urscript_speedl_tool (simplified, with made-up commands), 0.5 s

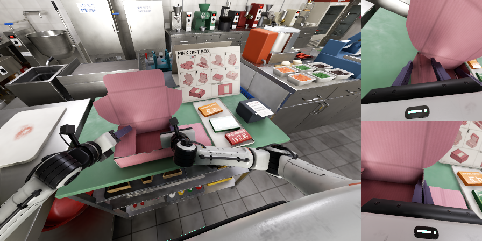R -40 445 398, -20 48 85, 97 0 23, 2. L -256 417 333, 9 53 85, 83 -50 22, 63. Base. Head -15 46. Camera 479, 0 71 70, 100 0 0

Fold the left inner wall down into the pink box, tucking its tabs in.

right: speedl(in_tool([-0.011, 0.002, -0.001, 0.00, -0.16, -0.01]), a=5)
right: rq_move(254)
left: speedl(in_tool([0.000, 0.000, 0.000, 0.00, 0.00, 0.00]), a=5)
left: rq_move(132)
set_base([0.000, 0.000, 0.000])
set_head([0.00, 0.00])
